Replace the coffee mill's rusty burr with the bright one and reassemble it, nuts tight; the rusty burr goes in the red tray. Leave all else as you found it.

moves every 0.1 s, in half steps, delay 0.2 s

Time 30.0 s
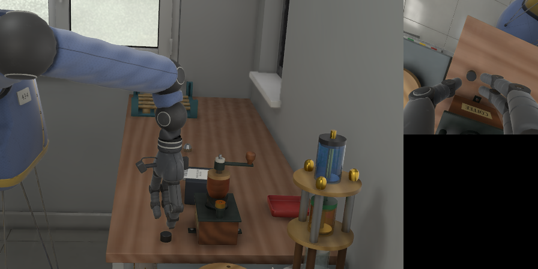C518 R490656589501600500460500591037t500469676i515530678m485529678e422539509

R523406512e497458521
R537412521e510450533
R553422529501500502500e518430553
R565434534e530436561
R574444537e543456560
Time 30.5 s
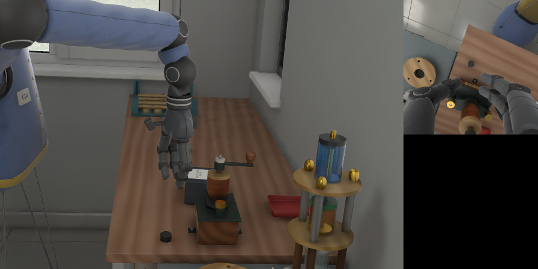C518 R496630593501600501460499591037t500469676i515530678m485529678e422523517

R575452539500500500500e548470559
R569460536e545478553
R557470530e537486544
R539490522e530498527
R523514515e525512511
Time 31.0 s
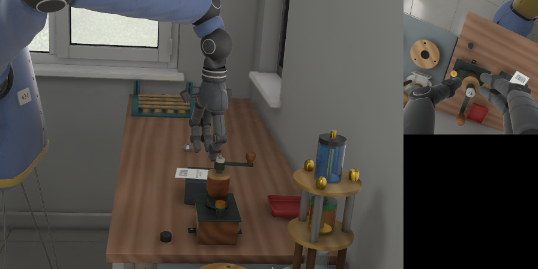C518 R516617602499600502460498591037t500469676i515530678m485529678e434513534

R509536508e520522499
R501548504e515528490
R497540503e511526488
R497524503e506518492
R497510503e503510495
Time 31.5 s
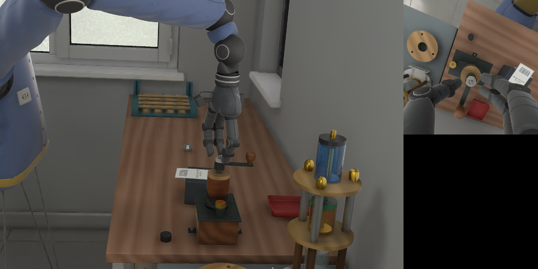C518 R521625605499600502460498591037t500469676i515530678m485529678e439517535

hold
hold
hold
hold
Rt500504500i500496500m500497500
Rt500512500i500489500m500489500
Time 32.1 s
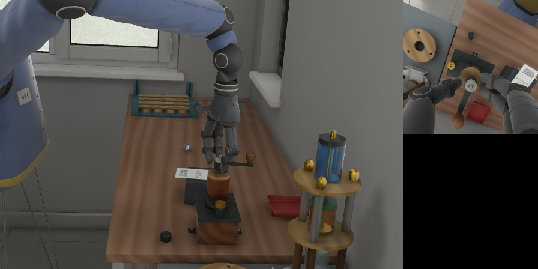C518 R521627605500600502459498591037t500469676i515530678m485529678e439518534

Ri500489500
Rt500502500i500498500m500498500
Rt500505498i500497499m500497499
Rt500511495i500494497m500494497
Rt500514494i500490496m500490496
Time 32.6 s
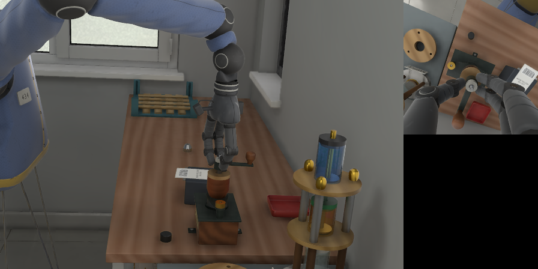C518 R521627605500600502460498591022t500477677i515521678m485521678e439518534

Ri500492497m500492497
Rt500514495i500492498m500490497
hold
hold
R498492504502500499500
